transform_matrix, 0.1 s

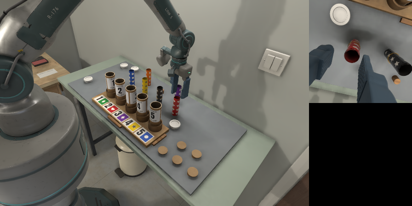R 607 35 146, -1 0 -100, -31 95 0, 45. Base. Camera 191 -571 667, 35 69 -63, 90 -43 3
matrix: -0.951 -0.310 -0.009 0.607 -0.310 0.951 0.002 0.035 0.008 0.004 -1.000 0.146; gripper: 0.045
base: 0.000 0.000 0.000

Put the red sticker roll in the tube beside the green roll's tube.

matrix: -0.951 -0.310 -0.009 0.607 -0.310 0.951 0.002 0.037 0.008 0.004 -1.000 0.145
